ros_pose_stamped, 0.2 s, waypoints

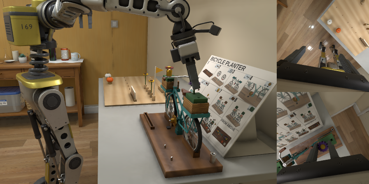R 192 -781 238, 19 -23 -95, -72 -70 2, 32. L 354 197 381, 0 0 -100, 0 -100 0, 110. Base. Camera -334 -1144 404, 62 73 -30, 76 -65 1
right_pose: {position: {x: 0.1919, y: -0.7811, z: 0.2377}, orientation: {x: 0.911, y: -0.384, z: 0.134, w: 0.069}}
right_gripper: {position: 0.0317}
left_pose: {position: {x: 0.3543, y: 0.1973, z: 0.3812}, orientation: {x: 1.000, y: 0.001, z: 0.000, w: 0.000}}
left_gripper: {position: 0.1100}
base: {forward: 0.0000, left: 0.0000, turn_left: 0.000}

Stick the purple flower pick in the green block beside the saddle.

right_pose: {position: {x: 0.1918, y: -0.7811, z: 0.2377}, orientation: {x: 0.912, y: -0.384, z: 0.131, w: 0.068}}
right_gripper: {position: 0.0218}
left_pose: {position: {x: 0.3544, y: 0.1971, z: 0.3814}, orientation: {x: 1.000, y: 0.001, z: 0.000, w: 0.000}}
